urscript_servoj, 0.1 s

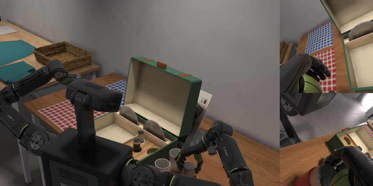R joints 141 88 -124 121 -46 87 118, 282 -295 137, -1 0 -100, -15 99 0, 48, tips 16 15 124, 22 78 125, 4 78 126, -13 70 122, -28 72 109. L joints 138 77 -101 119 92 -89 42, 397 329 245, -1 0 -100, -100 -1 1, 31, tips 15 -24 124, 21 -69 126, 4 -70 125, -12 -71 122, -28 -72 109. Torso joints 286. Base. Camera -748 -580 1021, 80 39 -46, 45 -89 1
servoj([2.4623, 1.5293, -2.1640, 2.1037, -0.8086, 1.5214, 2.0611]) # right
rq_move(127) # right
set_thumb([0.016, 0.015, 0.124]) # right
set_index([0.022, 0.078, 0.125]) # right
set_middle([0.004, 0.078, 0.126]) # right
set_ring([-0.013, 0.070, 0.122]) # right
set_little([-0.028, 0.072, 0.109]) # right
servoj([2.4003, 1.3401, -1.7622, 2.0767, 1.6017, -1.5523, 0.7379]) # left
rq_move(173) # left
set_thumb([0.015, -0.024, 0.124]) # left
set_index([0.021, -0.069, 0.126]) # left
set_middle([0.004, -0.070, 0.125]) # left
set_ring([-0.012, -0.071, 0.122]) # left
set_little([-0.028, -0.072, 0.109]) # left
set_torso([0.286])
set_base([0.000, 0.000, 0.0000])

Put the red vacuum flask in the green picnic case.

servoj([2.4661, 1.5256, -2.1581, 2.1021, -0.8020, 1.5259, 2.0672]) # right
rq_move(166) # right
set_thumb([0.017, 0.046, 0.116]) # right
set_index([0.021, 0.059, 0.121]) # right
set_middle([0.004, 0.065, 0.123]) # right
set_little([-0.027, 0.072, 0.109]) # right
set_thumb([0.015, -0.023, 0.124]) # left
set_index([0.021, -0.070, 0.126]) # left
set_base([0.000, 0.000, 0.0001])
